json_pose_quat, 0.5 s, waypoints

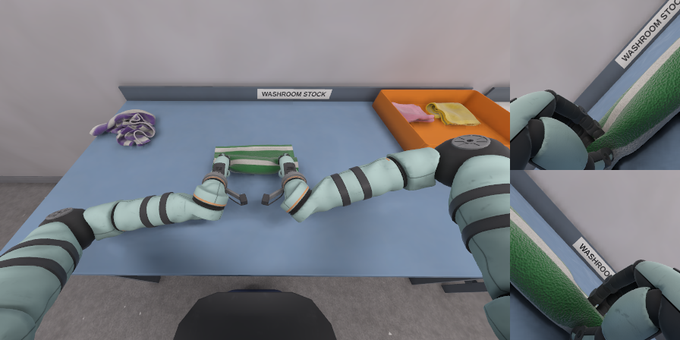R 542 -89 827, 53 0 -85, 85 0 53, 18, tips 13 24 105, 17 55 106, 3 55 105. L 542 94 826, 53 0 -85, -85 -1 -53, 7, tips 14 -33 102, 17 -51 104, 3 -53 104. Base. Head 0 40. Camera 190 0 1279, 60 0 -80, 0 -100 0
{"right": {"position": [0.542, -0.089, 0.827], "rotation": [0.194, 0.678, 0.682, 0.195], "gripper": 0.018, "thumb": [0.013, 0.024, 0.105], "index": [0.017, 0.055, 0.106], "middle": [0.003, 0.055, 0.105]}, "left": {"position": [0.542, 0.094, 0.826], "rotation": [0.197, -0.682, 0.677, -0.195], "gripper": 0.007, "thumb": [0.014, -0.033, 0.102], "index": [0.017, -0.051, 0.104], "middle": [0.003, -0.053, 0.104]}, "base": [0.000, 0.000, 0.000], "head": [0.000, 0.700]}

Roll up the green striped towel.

{"right": {"position": [0.543, -0.089, 0.826], "rotation": [0.193, 0.678, 0.682, 0.195], "gripper": 0.015, "thumb": [0.013, 0.026, 0.104], "index": [0.017, 0.053, 0.105], "middle": [0.003, 0.053, 0.104]}, "left": {"position": [0.544, 0.094, 0.826], "gripper": 0.012, "thumb": [0.013, -0.028, 0.104], "index": [0.017, -0.051, 0.106], "middle": [0.003, -0.053, 0.105]}}
